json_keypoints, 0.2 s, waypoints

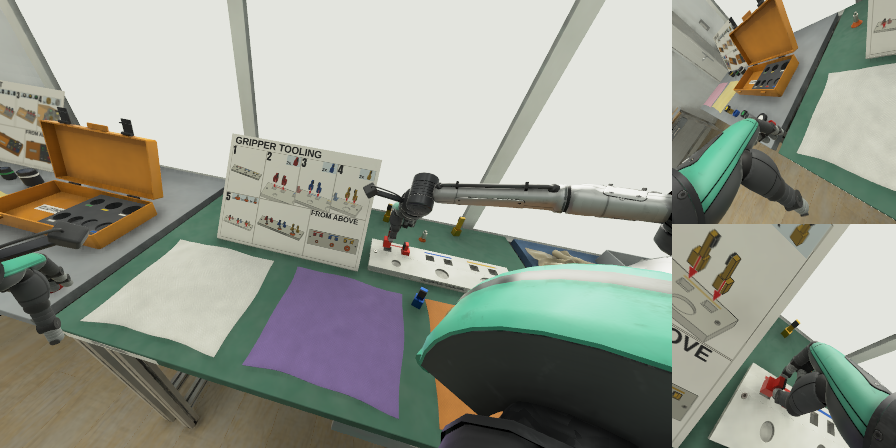R 399 -534 895, 2 -2 -100, 60 -80 3, 3, tips 15 34 124, 16 59 126, 7 45 63, -10 43 56, -22 42 51. L 568 119 914, 0 0 -100, -100 0 0, 96, tips 15 12 123, 21 -106 124, 4 -106 125, -13 -107 122, -28 -104 102. Base. Head -40 29. Camera 143 -59 1275, 58 -57 -58, -64 -76 11
{"right": {"points": [396.5, -531.2, 1014.9, 391.7, -524.4, 894.6, 405.6, -543.0, 895.3], "thumb": [15.3, 33.7, 124.0], "index": [15.6, 59.0, 125.6], "middle": [6.8, 44.8, 63.0], "ring": [-10.0, 43.2, 56.2], "little": [-21.8, 41.8, 50.7]}, "left": {"points": [567.8, 118.7, 1033.6, 509.7, 118.8, 913.6, 625.7, 118.8, 913.6], "thumb": [15.1, 12.0, 123.1], "index": [21.1, -105.7, 124.2], "middle": [4.0, -106.2, 125.3], "ring": [-12.5, -106.9, 121.5], "little": [-28.1, -104.4, 102.2]}, "base": [0.0, 0.0, 0.000], "head": [-0.701, 0.498]}

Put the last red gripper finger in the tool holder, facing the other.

{"right": {"points": [395.5, -532.9, 1014.0, 392.0, -526.9, 893.8, 404.0, -543.0, 894.4], "thumb": [17.1, 50.8, 118.1], "index": [18.2, 42.0, 119.4], "middle": [6.8, 44.9, 63.0], "ring": [-10.1, 43.5, 56.2], "little": [-21.3, 41.4, 50.9]}, "base": [0.0, -0.1, 0.000]}
